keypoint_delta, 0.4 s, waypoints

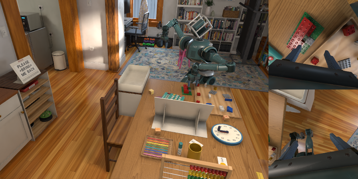R 365 714 2324, 0 100 0, -34 0 94, 110. L 610 949 1779, 0 100 0, 96 0 26, 78. Base. Camera 1768, 1 49 87, 100 -1 0

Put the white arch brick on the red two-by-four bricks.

R500500500 L561501455480500538521500461 B500500500
